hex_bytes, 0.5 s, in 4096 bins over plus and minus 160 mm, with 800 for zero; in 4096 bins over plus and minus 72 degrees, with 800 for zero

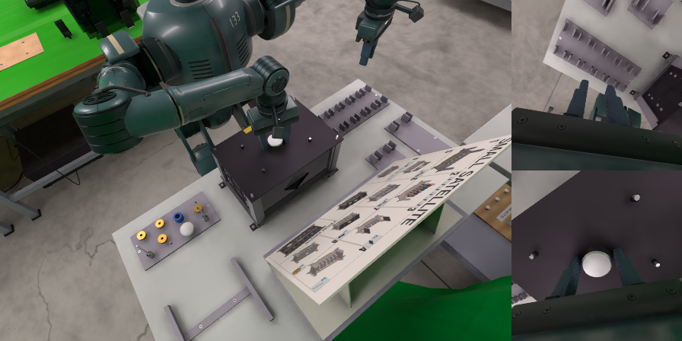R -13 575 447, 0 100 -1, -94 0 -34, 51. L 257 526 686, 0 100 0, -60 0 -80, 27. Base. Camera 763, -9 84 53, 99 11 0

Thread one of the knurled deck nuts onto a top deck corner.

7FF8405958007FF80D884800800800800800800C17800800800
